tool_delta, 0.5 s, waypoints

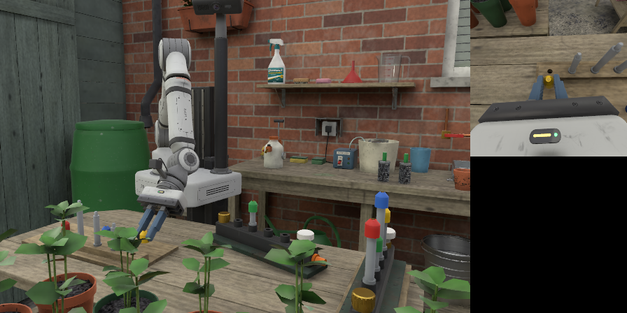R -209 315 856, -31 63 -71, -92 -1 40, 20. Camera 373, 0 15 99, 100 -1 0

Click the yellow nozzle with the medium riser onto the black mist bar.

R611560471491500507480
